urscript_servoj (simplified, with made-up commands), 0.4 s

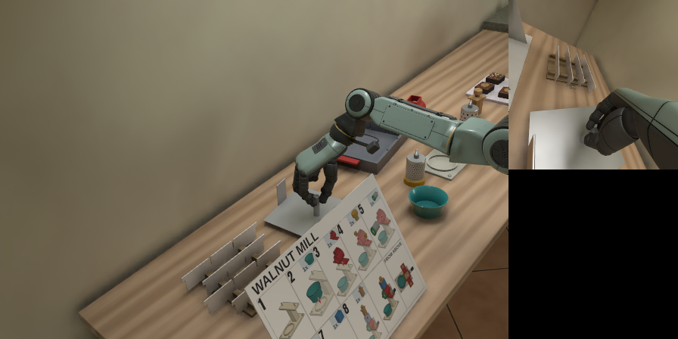R joints 5 9 85 30 -72 -57, 589 68 910, 0 0 -100, 66 75 0, 5, tips 19 44 149, 28 69 148, 5 67 147, -13 49 80. Torso joints 836. Base. Camera -20 924 1692, 58 -61 -54, -76 -64 -9
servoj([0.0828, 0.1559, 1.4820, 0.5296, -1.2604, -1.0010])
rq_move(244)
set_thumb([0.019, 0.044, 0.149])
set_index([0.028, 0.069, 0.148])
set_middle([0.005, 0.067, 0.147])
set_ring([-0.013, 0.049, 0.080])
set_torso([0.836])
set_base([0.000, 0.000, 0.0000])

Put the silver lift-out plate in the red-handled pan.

servoj([0.1379, 0.1346, 1.6188, 0.4772, -1.3100, -0.8406])
rq_move(255)
set_thumb([0.017, 0.054, 0.146])
set_index([0.028, 0.065, 0.146])
set_middle([0.006, 0.059, 0.142])
set_base([0.000, 0.000, 0.0001])
